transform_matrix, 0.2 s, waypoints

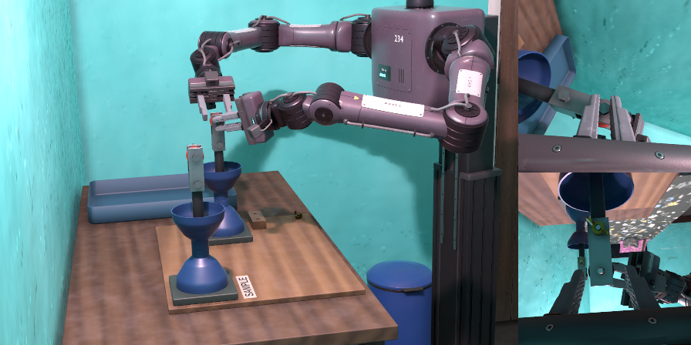R 629 -11 310, 21 85 -48, -97 23 -1, 48. L 647 53 300, 55 -81 -21, 25 -8 96, 12. Base. Camera 1334 1801 683, -39 -88 -26, -91 42 -3
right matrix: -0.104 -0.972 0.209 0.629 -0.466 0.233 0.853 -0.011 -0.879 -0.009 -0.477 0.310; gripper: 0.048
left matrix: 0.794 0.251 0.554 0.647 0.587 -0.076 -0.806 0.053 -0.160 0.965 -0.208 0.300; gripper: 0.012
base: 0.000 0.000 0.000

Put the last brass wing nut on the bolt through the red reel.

right matrix: 0.013 -0.979 0.205 0.599 -0.503 0.171 0.847 -0.026 -0.864 -0.114 -0.490 0.319
left matrix: 0.794 0.251 0.554 0.646 0.587 -0.077 -0.806 0.052 -0.160 0.965 -0.208 0.301; gripper: 0.000
